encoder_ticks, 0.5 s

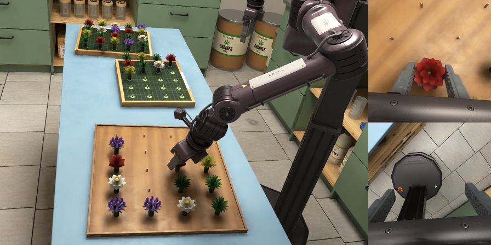R joints 148 26 -146 143 -39 16 -173, 308 -155 205, 0 0 -100, 0 -100 0, 110. L joints 83 118 -119 99 -35 14 51, 265 571 47, 39 -15 -91, -35 -94 0, 45. Torso joints 850. Base. Camera -7 1368 780, 27 -77 -57, -90 -42 14
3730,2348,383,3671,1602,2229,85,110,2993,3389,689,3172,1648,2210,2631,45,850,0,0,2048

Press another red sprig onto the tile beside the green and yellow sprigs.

3729,2347,382,3669,1602,2230,84,110,2980,3437,857,3302,1511,2163,2714,32,850,0,0,2048
